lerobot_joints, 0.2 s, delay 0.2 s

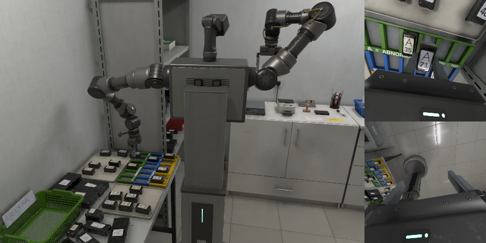R joints -17 137 55 132 -73 50 170, 339 -306 1389, 0 0 -100, 0 -100 0, 110. L joints 45 75 -101 113 -39 -28 22, 248 468 848, 0 -1 -100, 100 -4 0, 37. Torso joints 905. Base. Camera -1336 -99 1729, 91 15 -37, 16 -99 -1
{"right_j1.pos": -16.5, "right_j2.pos": 136.5, "right_j3.pos": 55.1, "right_j4.pos": 132.0, "right_j5.pos": -73.2, "right_j6.pos": 50.3, "right_j7.pos": 169.9, "right_grip.pos": 100, "left_j1.pos": 44.9, "left_j2.pos": 75.3, "left_j3.pos": -101.3, "left_j4.pos": 112.5, "left_j5.pos": -39.3, "left_j6.pos": -28.0, "left_j7.pos": 22.5, "left_grip.pos": 34, "t1.pos": 905.2, "forward.pos": 0.0, "left.pos": 0.0, "turn_left.pos": 0.0}

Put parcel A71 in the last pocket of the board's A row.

{"right_j1.pos": -16.5, "right_j2.pos": 136.5, "right_j3.pos": 55.1, "right_j4.pos": 132.0, "right_j5.pos": -73.1, "right_j6.pos": 50.3, "right_j7.pos": 169.9, "right_grip.pos": 100, "left_j1.pos": 51.7, "left_j2.pos": 66.0, "left_j3.pos": -96.0, "left_j4.pos": 99.4, "left_j5.pos": -50.4, "left_j6.pos": -20.7, "left_j7.pos": 24.4, "left_grip.pos": 31, "t1.pos": 905.2, "forward.pos": 0.0, "left.pos": 0.0, "turn_left.pos": 0.0}
